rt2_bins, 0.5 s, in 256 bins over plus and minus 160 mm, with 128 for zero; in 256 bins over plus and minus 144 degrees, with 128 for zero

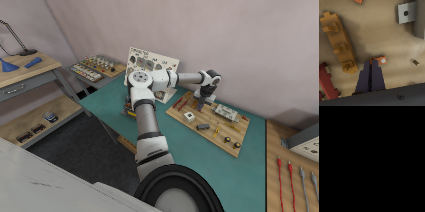R 767 -62 37, 0 0 -100, -32 -95 0, 3. Base. Head 20 47. Camera 245 27 551, 64 23 -73, 34 -94 0

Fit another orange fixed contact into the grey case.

0 125 143 172 128 128 122 255 128 128 128 128 128
